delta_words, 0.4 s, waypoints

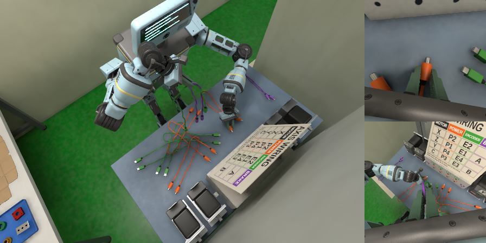R -11 652 480, 62 79 0, 1 0 -100, 5. L 228 1183 519, 15 87 -48, -95 0 -31, 19. Base. Camera 1198, -6 90 43, 100 7 0

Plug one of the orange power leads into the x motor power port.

R right 0 tipaway 0 close 5 L left 1 up 2 away 1 close 19
